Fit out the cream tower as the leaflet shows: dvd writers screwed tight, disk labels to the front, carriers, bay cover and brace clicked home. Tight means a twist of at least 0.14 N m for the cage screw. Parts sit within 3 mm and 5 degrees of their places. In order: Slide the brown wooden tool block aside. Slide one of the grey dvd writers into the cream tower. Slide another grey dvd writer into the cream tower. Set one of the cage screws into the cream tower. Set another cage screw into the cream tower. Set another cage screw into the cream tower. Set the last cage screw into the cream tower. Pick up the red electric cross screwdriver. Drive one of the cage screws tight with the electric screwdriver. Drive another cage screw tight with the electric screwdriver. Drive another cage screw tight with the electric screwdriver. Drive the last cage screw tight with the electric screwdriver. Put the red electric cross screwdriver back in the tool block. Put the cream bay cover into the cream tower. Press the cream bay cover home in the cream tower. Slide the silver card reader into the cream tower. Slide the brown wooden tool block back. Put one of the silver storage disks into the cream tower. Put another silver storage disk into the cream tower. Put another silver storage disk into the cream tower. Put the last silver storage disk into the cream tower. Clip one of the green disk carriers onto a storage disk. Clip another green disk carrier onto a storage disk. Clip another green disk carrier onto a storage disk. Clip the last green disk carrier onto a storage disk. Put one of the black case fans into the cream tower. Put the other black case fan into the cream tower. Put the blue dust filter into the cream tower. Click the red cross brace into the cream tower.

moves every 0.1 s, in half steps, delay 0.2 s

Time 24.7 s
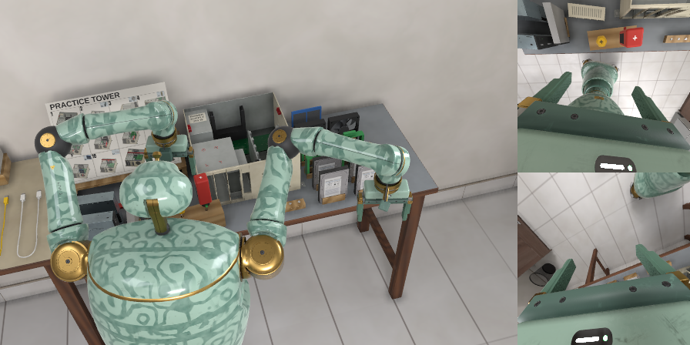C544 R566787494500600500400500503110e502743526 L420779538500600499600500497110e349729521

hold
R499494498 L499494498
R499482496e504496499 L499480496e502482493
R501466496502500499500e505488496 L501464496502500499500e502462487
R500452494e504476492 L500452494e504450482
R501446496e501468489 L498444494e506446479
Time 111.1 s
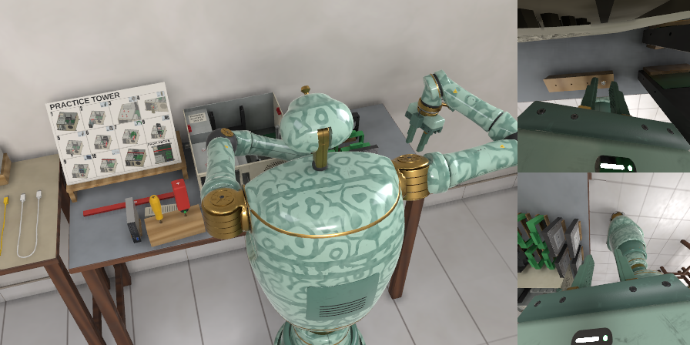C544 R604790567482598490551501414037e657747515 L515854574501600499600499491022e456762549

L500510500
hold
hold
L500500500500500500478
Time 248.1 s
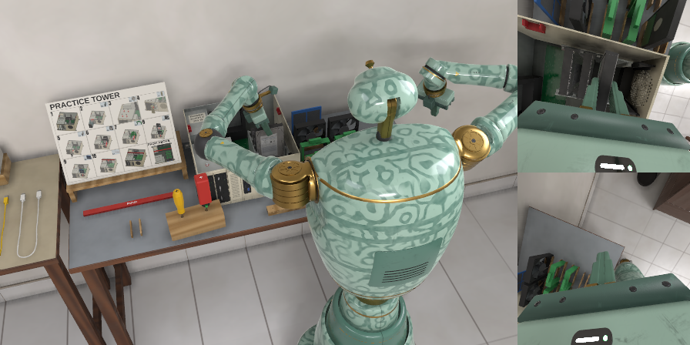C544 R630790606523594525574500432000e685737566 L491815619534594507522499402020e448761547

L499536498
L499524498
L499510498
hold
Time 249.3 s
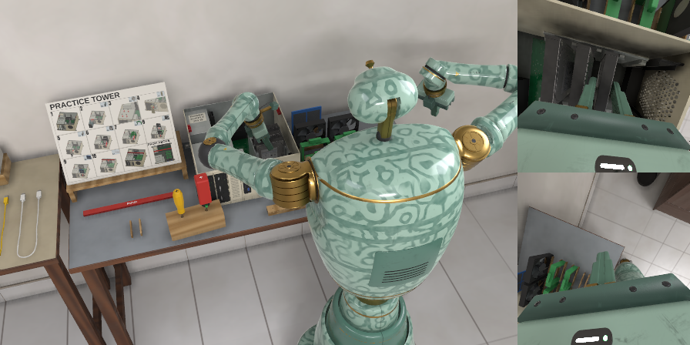C544 R630790606523594525574500432000e685737566 L491830619534594507522499402028e450768547

L523416488e489454497
L547424478500500500514
L571446466
L587464458
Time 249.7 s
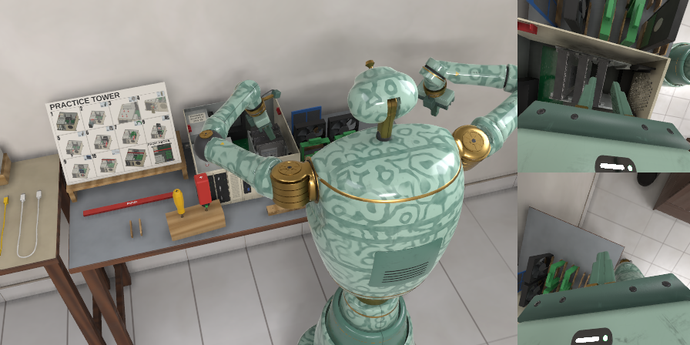C544 R630790606523594525574500432000e685737566 L495814618534594508522500403029e448761547

L593478456
L595492456
L594510454
L591524457
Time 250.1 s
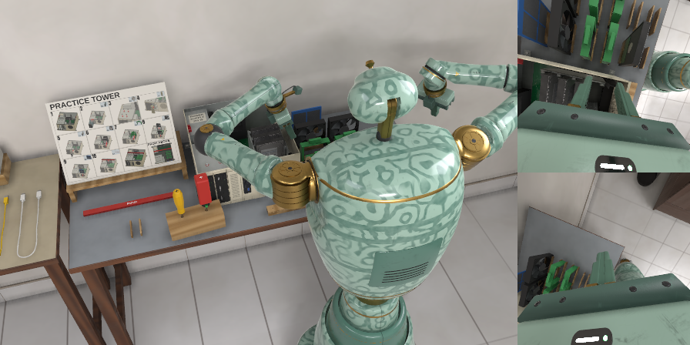C544 R630790606523594525574500432000e685737566 L514807609533594508522500403042e448756548

L585538459
L574540463
L558534470
L536522482
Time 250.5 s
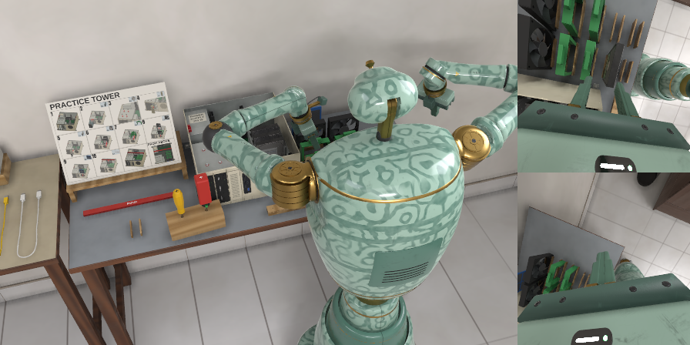C544 R630790606523594525574500432000e685737566 L533813599533594507522499402042e454758553

L516510492
hold
hold
L497498499
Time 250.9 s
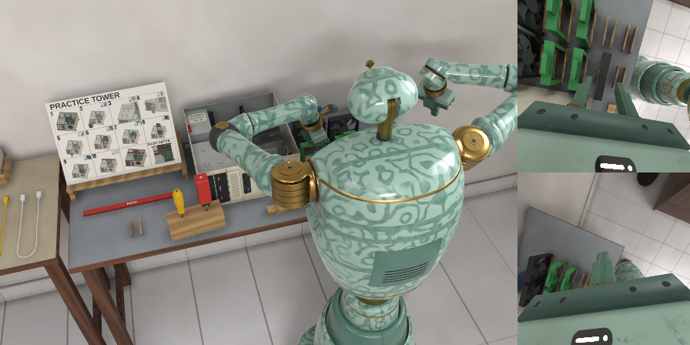C544 R630790606523594525574500432000e685737566 L539817596534594507522499402042e458761556

hold
hold
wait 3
L504518501500502500500
L507538502
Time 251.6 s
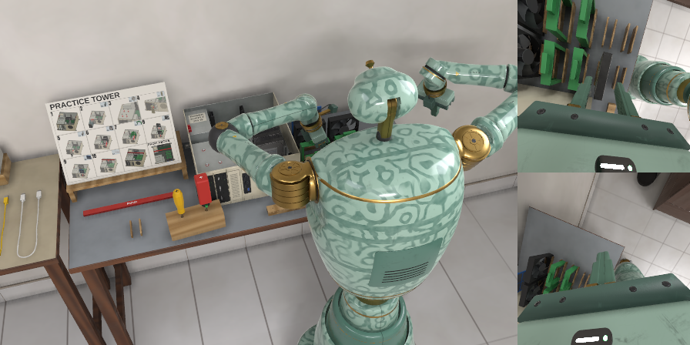C544 R630790606523594525574500432000e685737566 L539817596534594507522499402042e458761556

L507546502500502500500
L507542502
L507538502
L504532501
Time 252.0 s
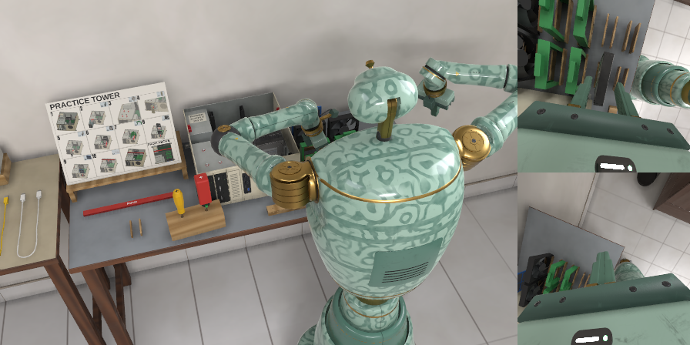C544 R630790606523594525574500432000e685737566 L540824597534594506521499402042e459766556

L502518499
hold
hold
L500498500500500500460
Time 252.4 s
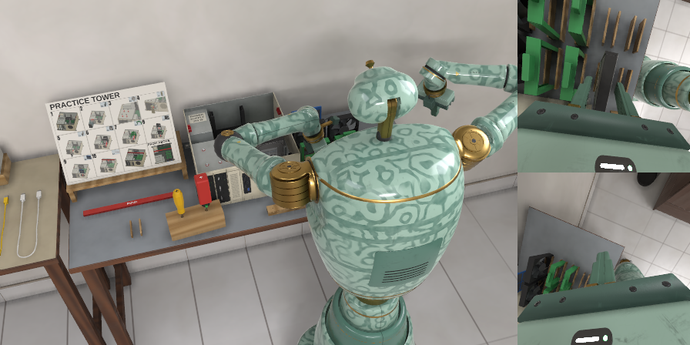C544 R630790606523594525574500432000e685737566 L541831597534594506521499402042e461770556

L500498500500500500460
L500498500500500500470
hold
hold
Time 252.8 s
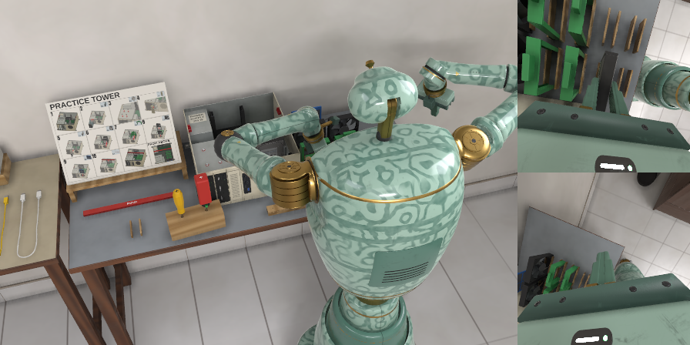C544 R630790606523594525574500432000e685737566 L541831597534594506521499402020e461770556

hold
L502468499
L502436499
L501410497
L499396498502500499500
L500388500
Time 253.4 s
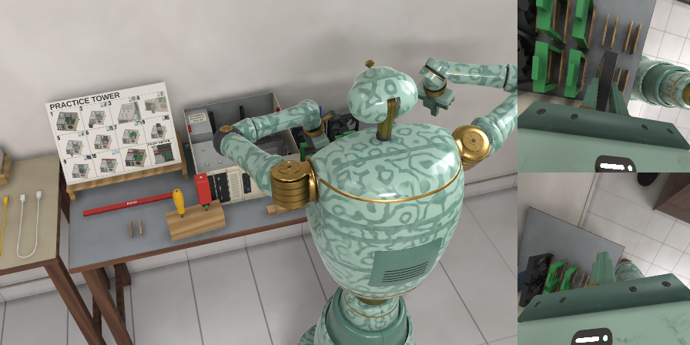C544 R630790606523594525574500432000e685737566 L541822597534594506521499402020e461766557

L498386501
L488386502
L473390507
L449404513
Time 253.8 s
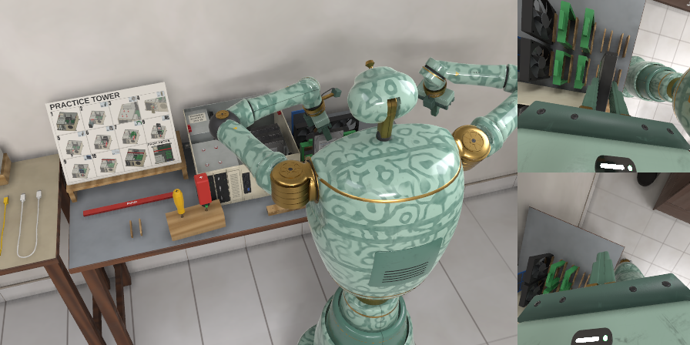C544 R630790606523594525574500432000e685737566 L541799597533594506521499402020e459752558

L424424519
L407452525
L395476526
L391492528
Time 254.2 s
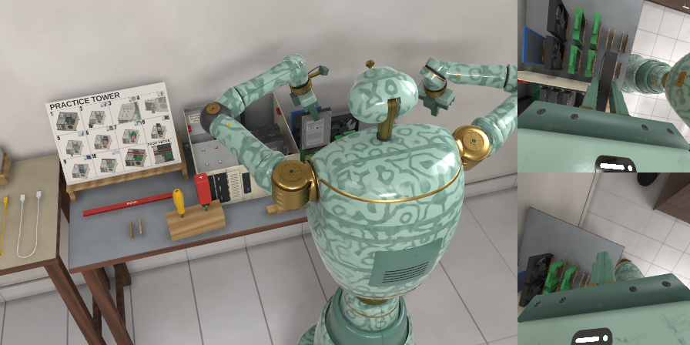C544 R630790606523594525574500432000e685737566 L528781600534594506520499402020e454741553

L391502528500498500500
L397516526
L406528523
L437542514
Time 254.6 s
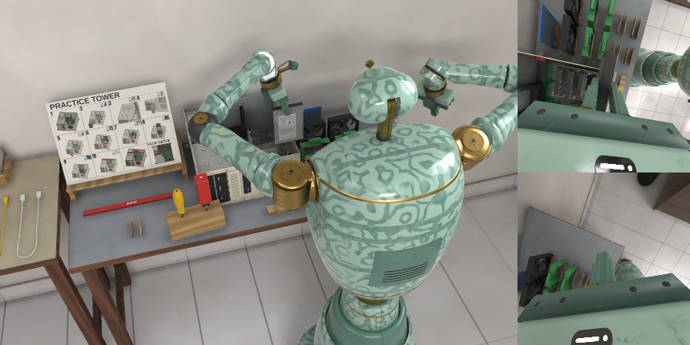C544 R630790606523594525574500432000e685737566 L505781607534594507521499402020e446743546

L472548505
L492532501
L499508498
hold
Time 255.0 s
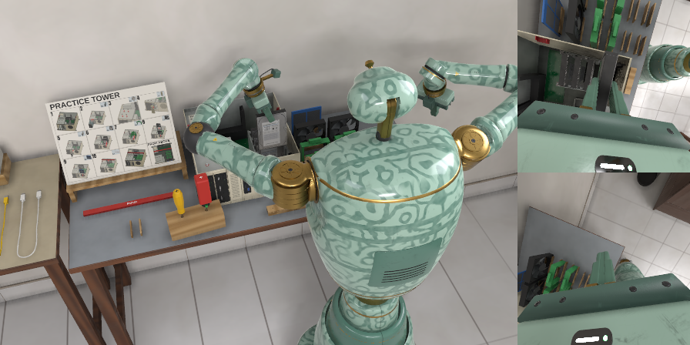C544 R630790606523594525574500432000e685737566 L494791610534594507521499402020e443749542

hold
hold
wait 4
L499516498
L499536498
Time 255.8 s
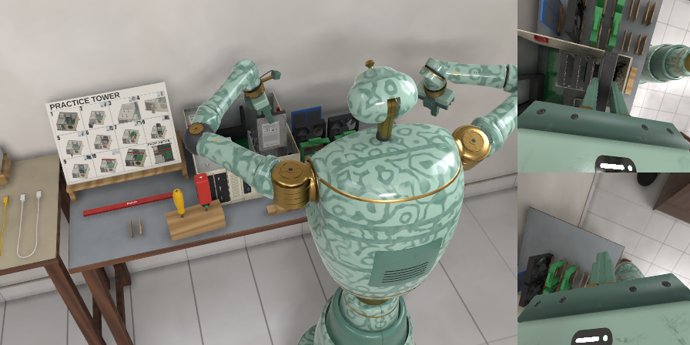C544 R630790606523594525574500432000e685737566 L494791610534594507521499402020e443749542

L497550499
L497558499
L499568498e497528492
L499576498
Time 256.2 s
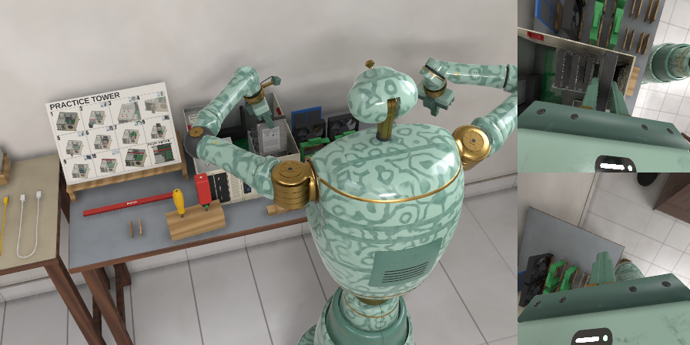C544 R630790606523594525574500432000e685737566 L494798610534594507521500402020e442753541

L499578498
L499578498
L499566498
L499554498
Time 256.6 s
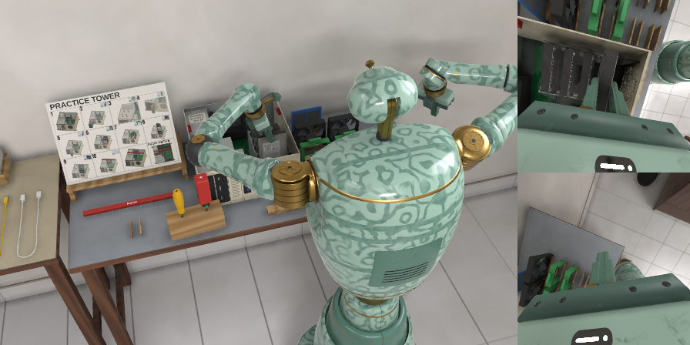C544 R630790606523594525574500432000e685737566 L494815610534594507521499402020e443761541

L499538498
L499524498
L499510498
hold
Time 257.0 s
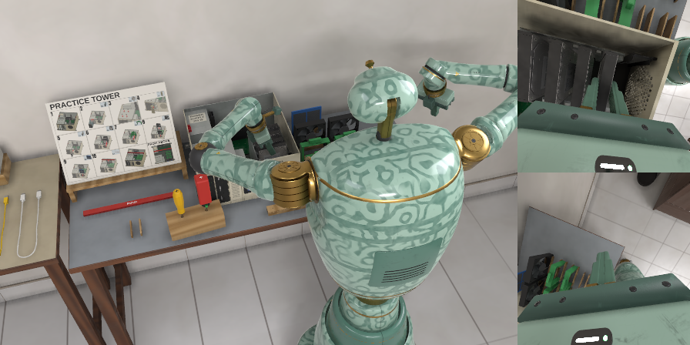C544 R630790606523594525574500432000e685737566 L494827610534594507521499402020e444768541

hold
L502502499500500500510
L502502499500500500508
hold
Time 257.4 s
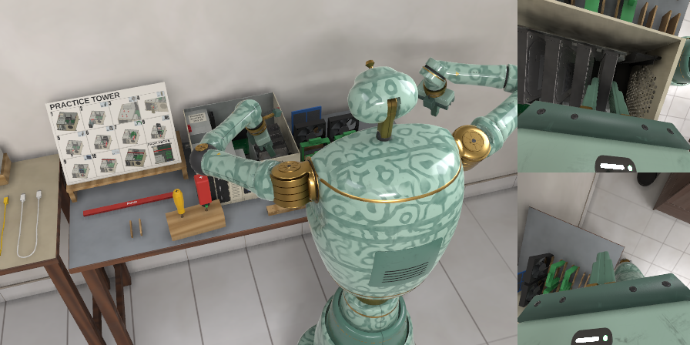C544 R630790606523594525574500432000e685737566 L494830610534594507521500402020e444768540

hold
L499494498
L499466498
L504436499500500500506
L524420503
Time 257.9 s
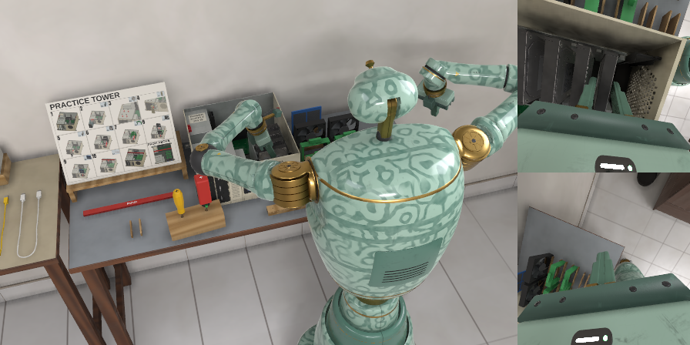C544 R630790606523594525574500432000e685737566 L494830610534594507521500402028e444768541

L550422504499500503500
L578444508499500504500
L600472509499500504500
L606500509497500505500e554488556
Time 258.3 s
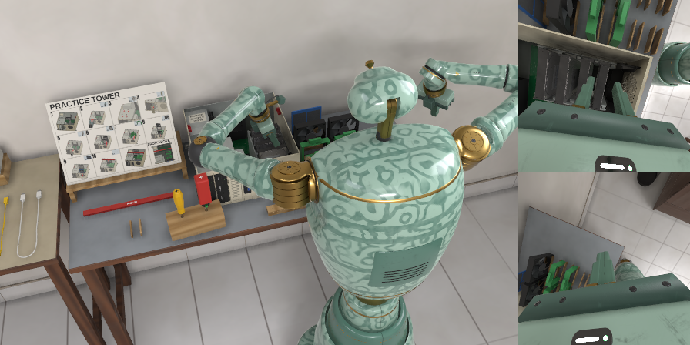C544 R630790606523594525574500432000e685737566 L497816610534594507522500402034e445761543

L602520510499500504500
L594544509499500504500
L582562506499500504500
L565562506499500504500
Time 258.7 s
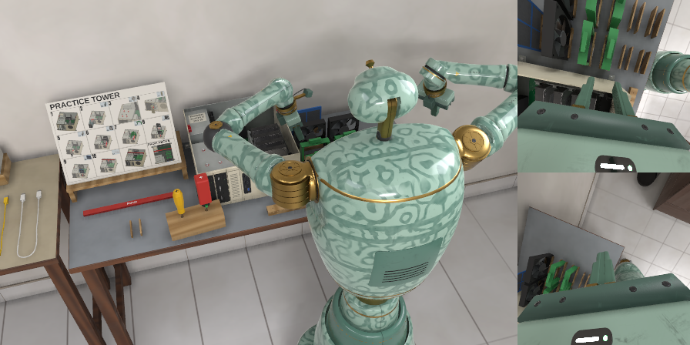C544 R630790606523594525574500432000e685737566 L521813612529595506522500402034e456759555

L544550504
L522528501501500502500
L506510500
hold
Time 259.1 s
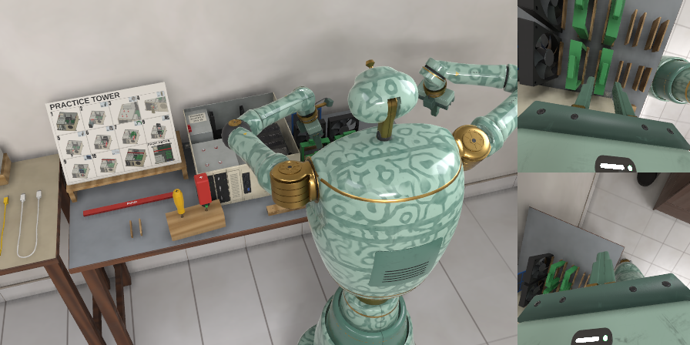C544 R630790606523594525574500432000e685737566 L535824613526596505522499402034e468765562

hold
hold
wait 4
L502522499
L504544501502500499500
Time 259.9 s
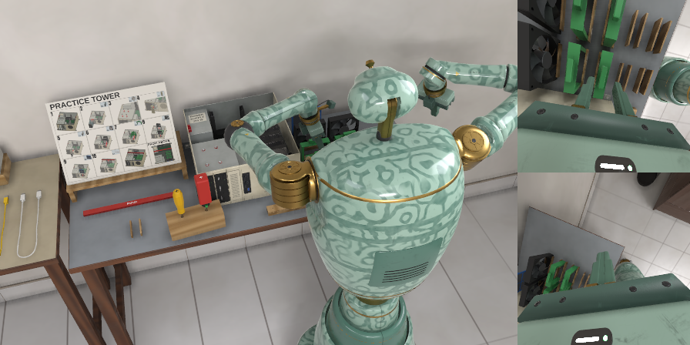C544 R630790606523594525574500432000e685737566 L536827614526597505522499402034e469766562

L507550502
L504542501
L502524499
hold
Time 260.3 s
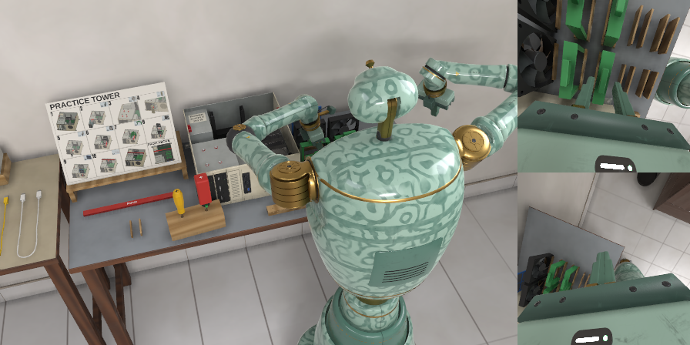C544 R630790606523594525574500432000e685737566 L537834614526596506522500402034e471770562

hold
L501500497499500498466
hold
L500498500500500500500
hold
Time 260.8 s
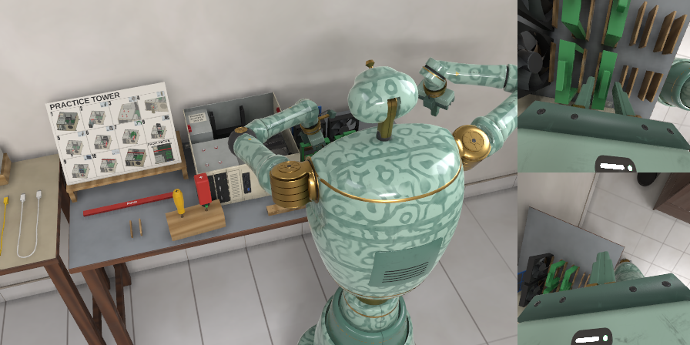C544 R630790606523594525574500432000e685737566 L538837614526596506521500402034e471772561

hold
hold
L500470500
L499440498
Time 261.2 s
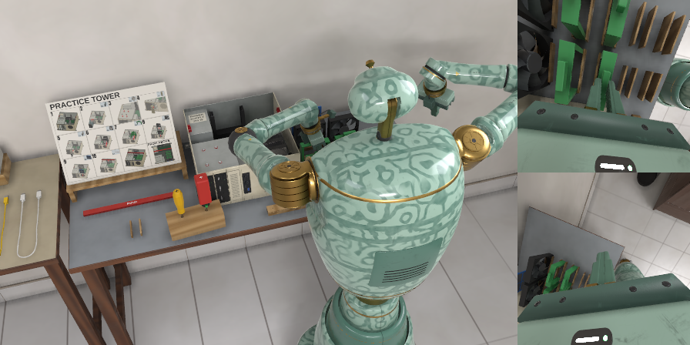C544 R630790606523594525574500432000e685737566 L538837614526596505521499402011e471772561

L499420498
L500410500
L500400500
L499394498
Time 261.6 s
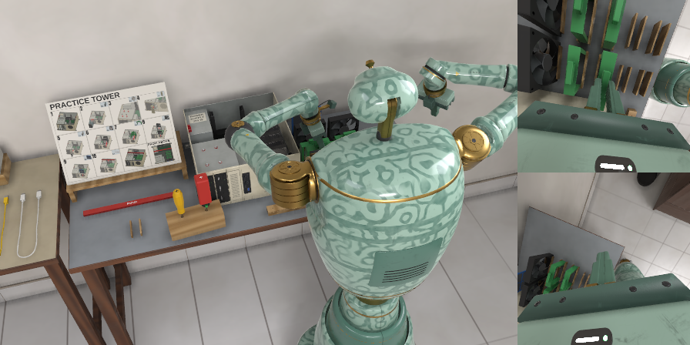C544 R630790606523594525574500432000e685737566 L537824614526596506522500402011e469766562

L496392499
L487394504
L467402515
L447416526
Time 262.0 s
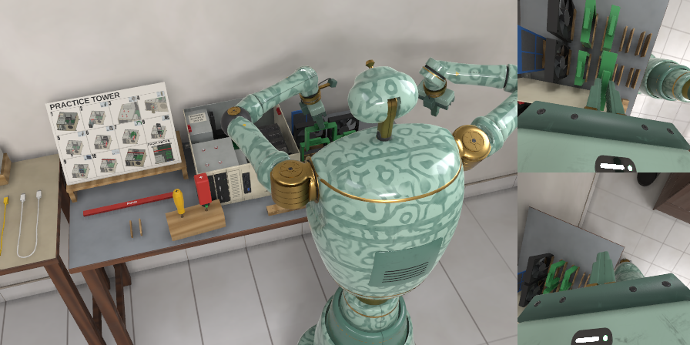C544 R630790606523594525574500432000e685737566 L537805614526596506522500402011e468753563

L427446535
L413474542
L406490546
L406496546
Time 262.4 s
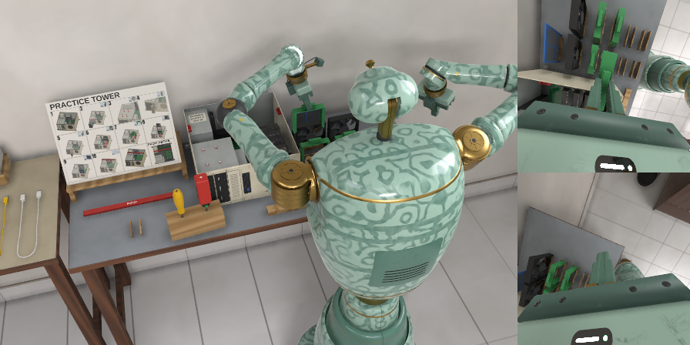C544 R630790606523594525574500432000e685737566 L524787621526596505521500402011e465744561

L405500544
L405502544
L408510545
L416520540
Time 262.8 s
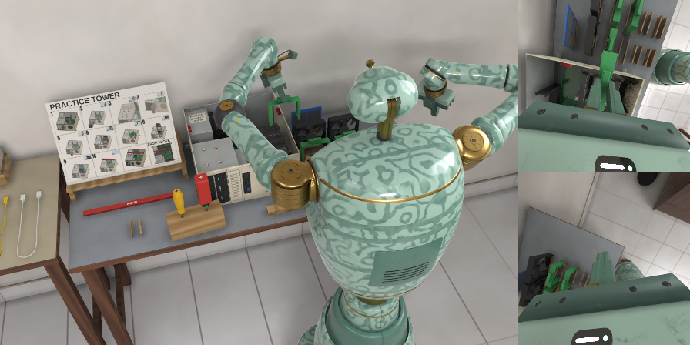C544 R630790606523594525574500432000e685737566 L503786631527596505521499402011e464745561

L444536527
L473548513
L491534505
L498512501
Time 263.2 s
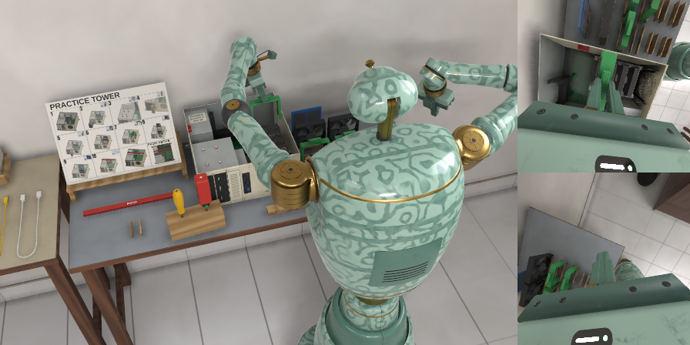C544 R630790606523594525574500432000e685737566 L488792639527596505521499402011e469747563

hold
hold
hold
hold
hold
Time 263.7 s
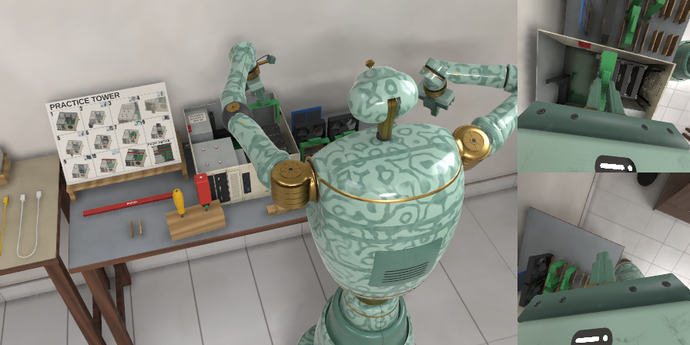C544 R630790606523594525574500432000e685737566 L488795639526596506521500402011e469749564

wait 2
L501512502498500501500
L499524503496498501500
L499524503
L498518501
L499516498
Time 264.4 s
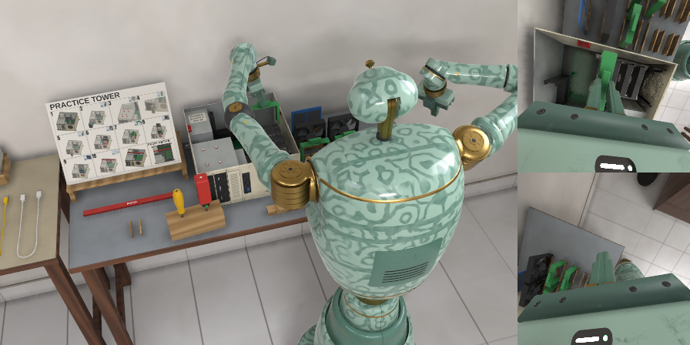C544 R630790606523594525574500432000e685737566 L488798639526596504522498402011e471750565

L501514497
L500508500
hold
hold
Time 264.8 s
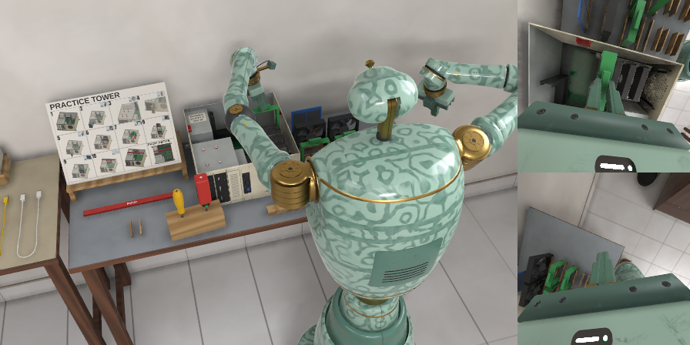C544 R630790606523594525574500432000e685737566 L488802639525597504522499403011e471752565

hold
L501508497
L501518497500502500500
L499534498e499514498
L499546498e499518498
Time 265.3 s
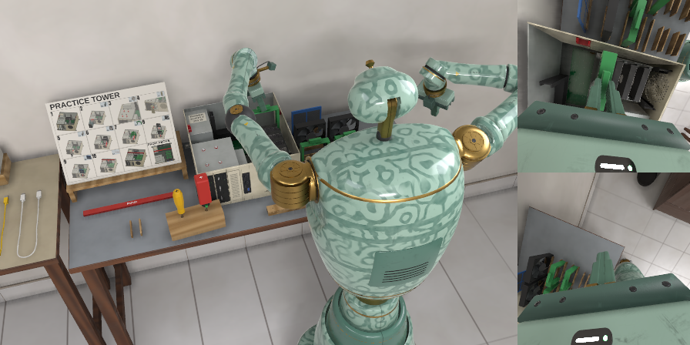C544 R630790606523594525574500432000e685737566 L488803639526597504522498403011e471753565

L499552498e502524499
L499554498e504526501
L499556498e506526500
L499556498
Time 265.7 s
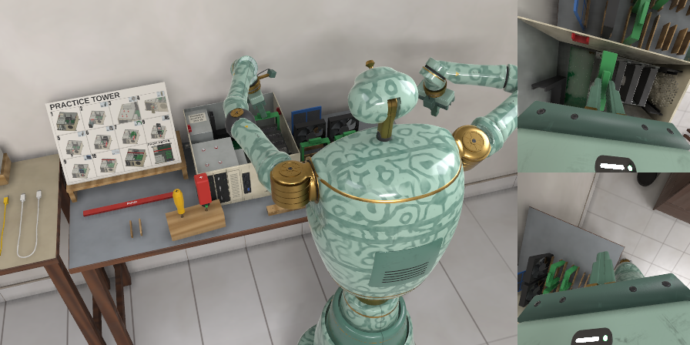C544 R630790606523594525574500432000e685737566 L487810639526596505522499402011e471756564

L499556498
L499550498
L499548498
L499544498
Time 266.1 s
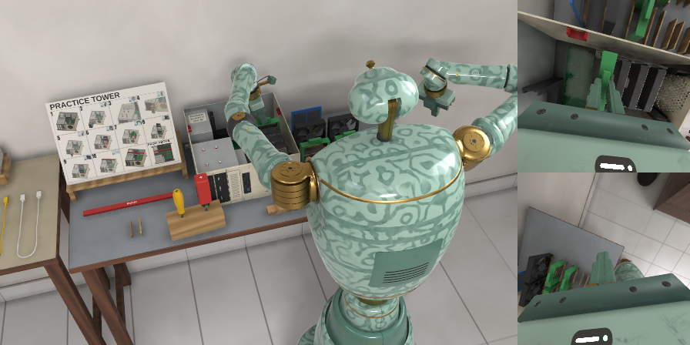C544 R630790605523594525574500432000e685737566 L487818639526596505522499402011e472760564

L499534498
hold
L500516500
L500506500
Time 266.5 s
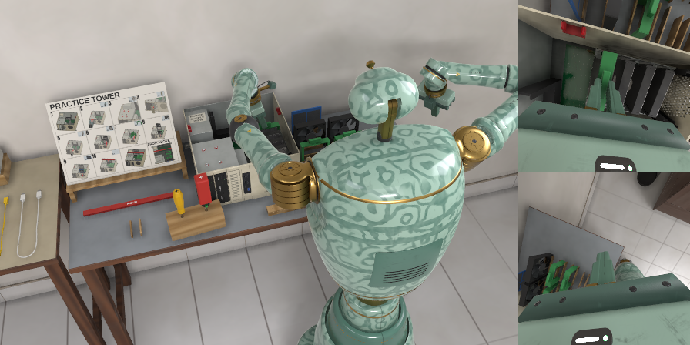C544 R630790605523594525574500432000e685737566 L487822639526596505522499402011e473762565

L500498500
L502490499
hold
L501490497
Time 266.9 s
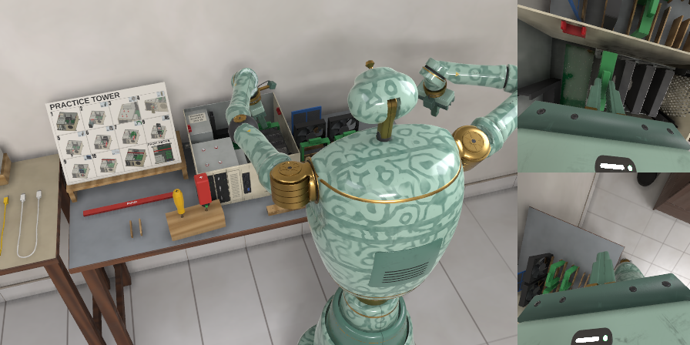C544 R630790606523594525574500432000e685737566 L487822639527596504522498402011e472762565

hold
L500494500
hold
hold
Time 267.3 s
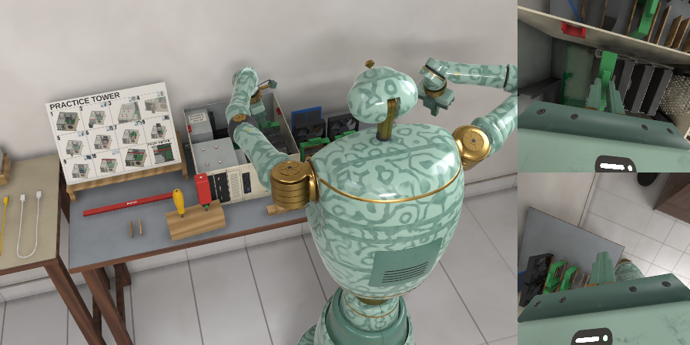C544 R630790606523594525574500432000e685737566 L487821639525597504521499402011e472761565

L499502498
L499506498500500500513
L499506498
hold
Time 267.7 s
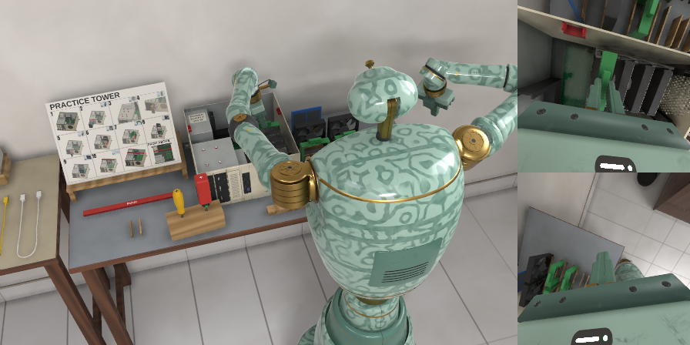C544 R630790606523594525574500432000e685737566 L487821639526597504522498402011e473762565

hold
L500494500
L502468499
L509444497502500499510
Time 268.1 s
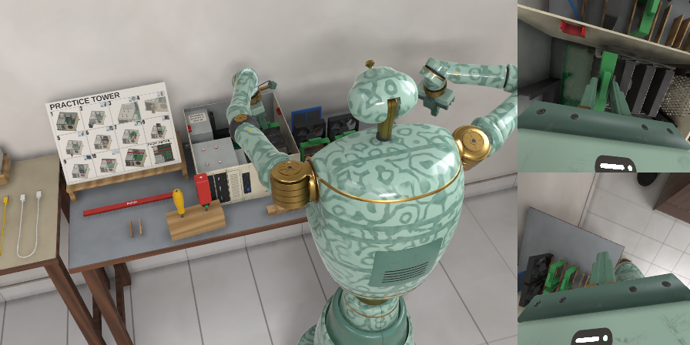C544 R630790606523594525574500432000e685737566 L487822639526597504522498402024e473762565

L539446489
L572464482e483482493
L594484479500500500500e493488498
L604498478
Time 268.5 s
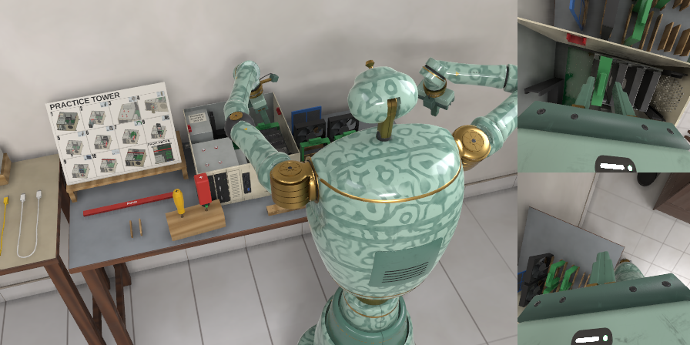C544 R630790606523594525574500432000e685737566 L489814639526597505522499402034e469758564

L606506475
L604506476
L604510476
L604514476
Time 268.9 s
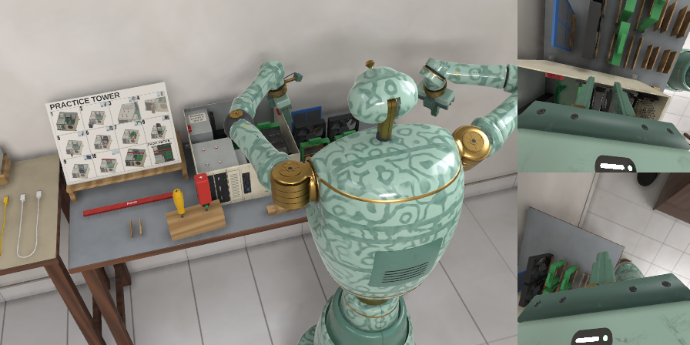C544 R630790606523594525574500432000e685737566 L512812634525597505522499402034e470757564

L602518477
L602522477
L600526477e554506516
L598530478
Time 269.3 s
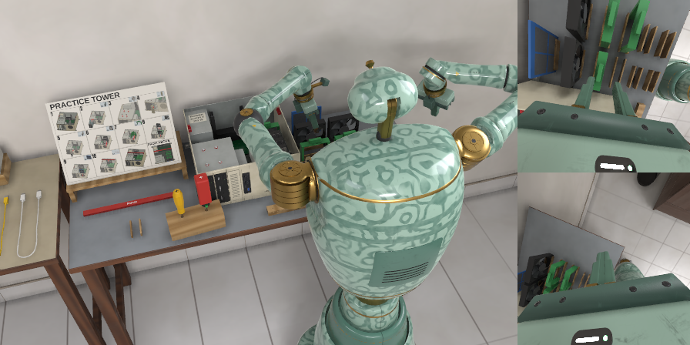C544 R630790606523594525574500432000e685737566 L535815628525597505522499402034e478759567

L596532479
L592536480
L577530483
L554522486
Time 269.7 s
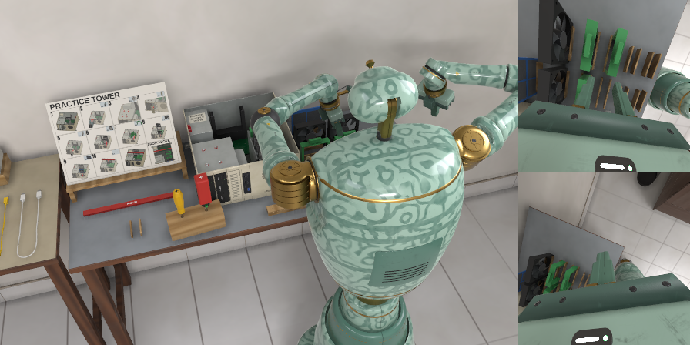C544 R630790606523594525574500432000e685737566 L557822623525597504522499402034e491761570

L527512493503500501500
L508502497
hold
hold
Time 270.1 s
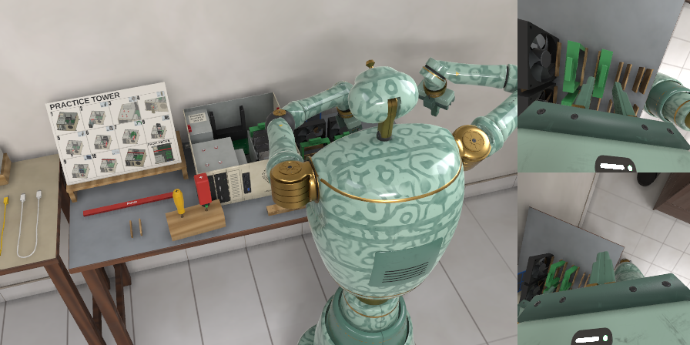C544 R630790606523594525574500432000e685737566 L569827620525597504522499402034e500764571

hold
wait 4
L504524501499500498500
L508546504
L508550504
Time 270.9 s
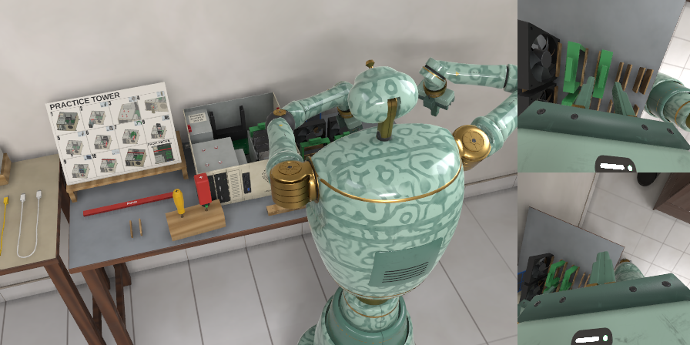C544 R630790606523594525574500432000e685737566 L569827621525597505522500402034e500764571

L505542503502500499500
L502524499
hold
hold
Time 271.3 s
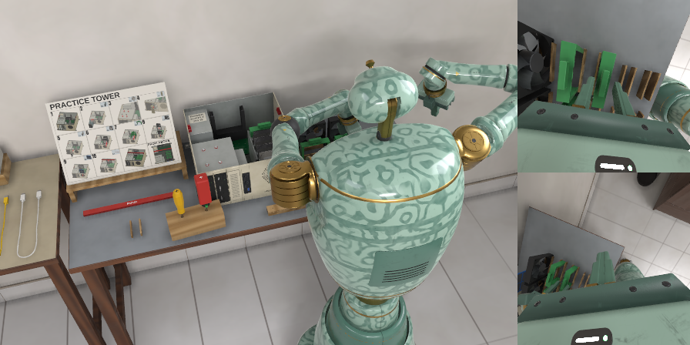C544 R630790606523594525574500432000e685737566 L571837621526596505521499402034e504770570

L500500500500500500466
hold
hold
hold
